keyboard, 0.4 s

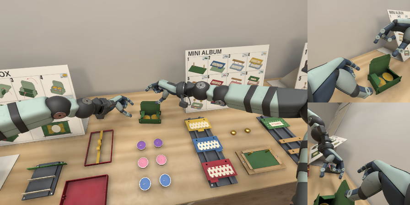R -6 389 413, -67 74 1, -59 -54 60, 38, tips 12 5 105, 13 74 106, 5 36 62, -8 34 55. L -104 447 389, 70 72 0, 0 1 -100, 37, tips 13 -5 105, 13 -73 105, 5 -37 62, -8 -34 56. Base. Head 0 46. Camera 525, 0 72 69, 100 0 0

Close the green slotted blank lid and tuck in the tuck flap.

R> x1 L> z29 thumb 0 14 0 index 6 -15 -1 middle -1 -33 40
